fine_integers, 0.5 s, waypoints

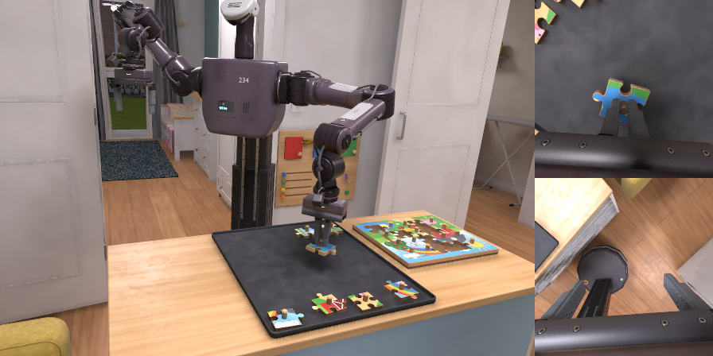R 367 -248 384, 0 0 -100, 0 -100 0, 110. L 470 396 86, 0 0 -100, -18 -98 0, 11. Base. Camera 1464 525 547, -92 -27 -28, -29 95 5
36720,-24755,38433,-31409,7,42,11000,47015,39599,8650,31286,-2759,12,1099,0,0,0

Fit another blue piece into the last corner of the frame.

36694,-24741,38446,-31421,8,28,11000,28301,48301,8631,30615,6944,-53,0,18,-9,-2
